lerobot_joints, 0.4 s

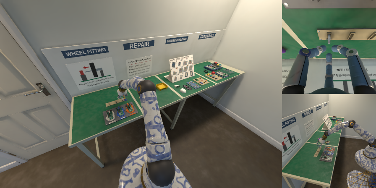R joints 21 53 28 74 -38 30 -39, 752 -47 913, 50 0 -87, 45 86 26, 17, tips 0 -17 147, 14 9 146, -14 8 146. Torso joints 532. Base. Camera 15 112 1564, 67 -35 -66, -46 -89 0
{"j1.pos": 21.0, "j2.pos": 52.9, "j3.pos": 28.2, "j4.pos": 74.5, "j5.pos": -37.6, "j6.pos": 30.0, "j7.pos": -39.2, "grip.pos": 12, "thumb_x.pos": 0.0, "thumb_y.pos": -17.0, "thumb_z.pos": 146.5, "index_x.pos": 14.1, "index_y.pos": 8.5, "index_z.pos": 146.3, "middle_x.pos": -14.3, "middle_y.pos": 8.5, "middle_z.pos": 146.3, "t1.pos": 531.6, "forward.pos": 0.0, "left.pos": 0.0, "turn_left.pos": 0.0}

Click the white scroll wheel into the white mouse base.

{"j1.pos": 20.7, "j2.pos": 53.5, "j3.pos": 27.6, "j4.pos": 74.7, "j5.pos": -37.9, "j6.pos": 29.0, "j7.pos": -38.8, "grip.pos": 14, "thumb_x.pos": 0.0, "thumb_y.pos": -17.6, "thumb_z.pos": 146.9, "index_x.pos": 15.4, "index_y.pos": 9.5, "index_z.pos": 146.9, "middle_x.pos": -15.7, "middle_y.pos": 9.4, "middle_z.pos": 146.9, "t1.pos": 531.6, "forward.pos": 0.0, "left.pos": 0.0, "turn_left.pos": 0.0}
